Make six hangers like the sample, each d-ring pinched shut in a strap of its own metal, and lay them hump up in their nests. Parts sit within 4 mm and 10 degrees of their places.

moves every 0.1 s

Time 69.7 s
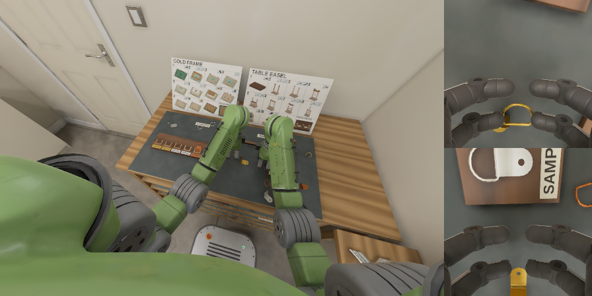C556 R552658332499600500475500403011t518487631i518513631m482514631r482486631e552615257 L516657344499600501512499599011t518517629i518489628m482479631r482521631e476617282

R526498493t500500499m500498500r500502500 L514502486499515500500
R514499495t500498499i500497499m500498499r500502499 L507501493499508499500
Rt500502498i500494497m500495497r500505497
R500499499t500501500i500499499m500499500r500501500
Rt500503499i500497498m500497499r500503499
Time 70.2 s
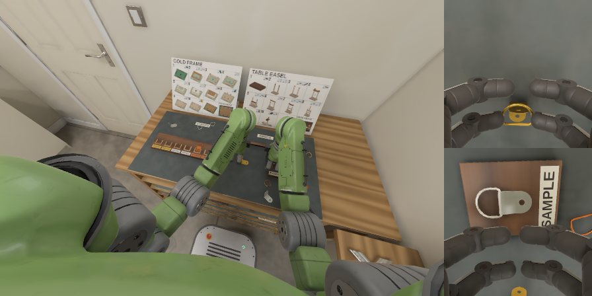C556 R560657330500600500475500403006t518487629i518509629m482510629r482490629e554615256 L520657340500600500526500597011t518517629i518489628m482479631r482521631e477617280

Rt500501501i500503501m500502501r500498501
Rm500502501r500498501
L500503499500501500500e500499501
L501509500500504500500e500501500
L501514501500505500500
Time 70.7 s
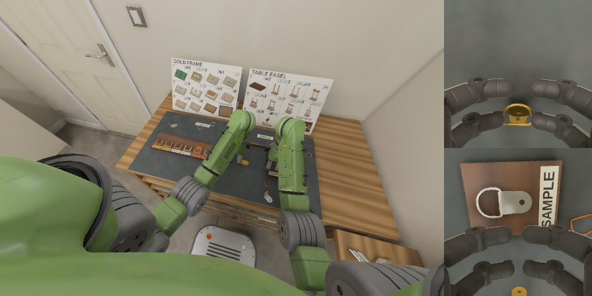C556 R560657330500600500475500403008t518488630i518512630m482512630r482488630e554615256 L520660341500600500529500596011t518517629i518489628m482479631r482521631e477617280

L501514500
L501512499
L502511499
L501509499
L500507499
